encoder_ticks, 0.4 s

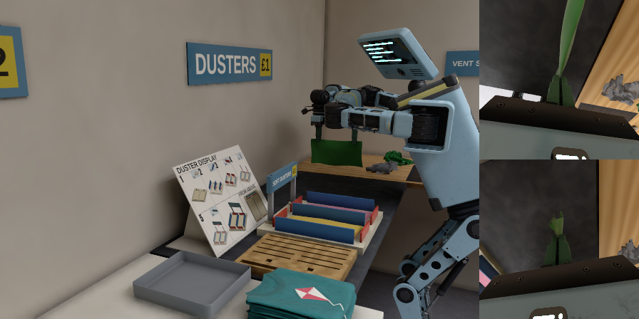R joints 127 27 -95 86 -80 91 -121, 550 -128 210, 0 0 -100, -1 -100 0, 2. L joints 118 -8 -80 89 92 -100 98, 376 -131 212, 0 0 -100, 1 -100 0, 2. Torso joints 417. Base. Camera -51 1821 551, 46 -86 -21, -88 -47 -1
3494,2352,966,3027,1141,3080,675,2,3385,1952,1141,3056,3093,909,3165,2,417,0,0,2048

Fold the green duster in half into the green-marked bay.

3495,2351,966,3029,1141,3080,676,0,3385,1953,1141,3060,3093,909,3167,0,417,-8,26,2048
